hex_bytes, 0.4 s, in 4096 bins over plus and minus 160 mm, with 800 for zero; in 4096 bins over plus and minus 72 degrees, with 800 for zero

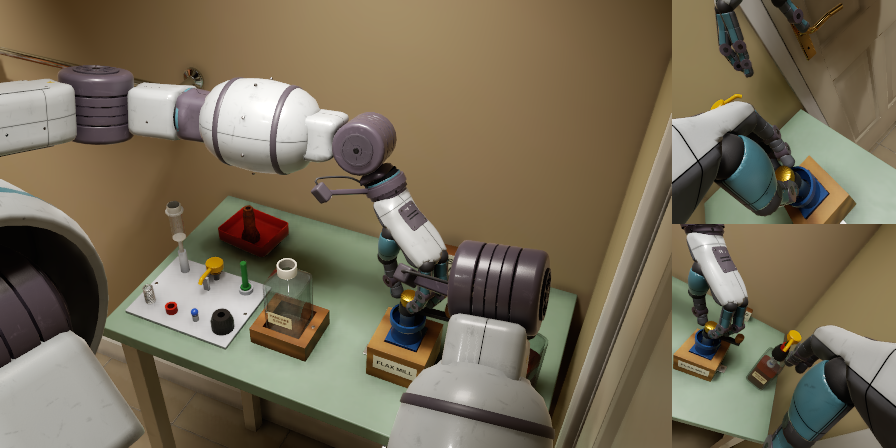R 203 663 570, 0 100 0, 57 0 82, 119, tips 21 -14 152, 30 130 154, 6 130 155. L 116 751 770, 0 100 0, -75 0 66, 18, tips 23 -38 153, 33 -76 154, 9 -79 155. Camera 918, 0 62 78, 100 0 0

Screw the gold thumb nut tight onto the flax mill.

7FF8008008008008000008008008008008008008008008007ED7F980F80A7FCBA1F7281883981A8087EC80B8037CA81A
